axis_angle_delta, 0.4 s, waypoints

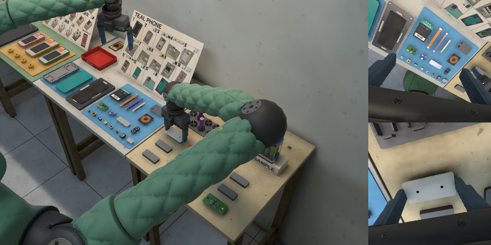R 719 -241 828, 0 0 -100, -36 -93 0, 83. L 846 57 1096, 0 0 -100, 0 -100 0, 110. Camera -188 -636 1882, 66 26 -71, 37 -93 0

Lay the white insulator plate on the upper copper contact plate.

right position: -1.5 -1.5 6.4; gripper: 7.7
left position: 0.0 0.0 0.0
